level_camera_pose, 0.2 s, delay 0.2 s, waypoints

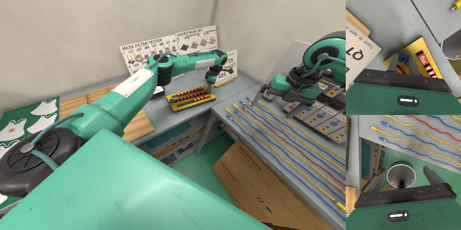R 372 328 292, 0 100 0, 87 0 -49, 110. L 249 506 640, -1 100 0, -38 -1 -93, 29. Base. Head 29 51. Camera 560, 0 78 63, 100 0 0
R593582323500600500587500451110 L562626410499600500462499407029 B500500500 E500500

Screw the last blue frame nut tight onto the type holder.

L562626410500600500402500480001
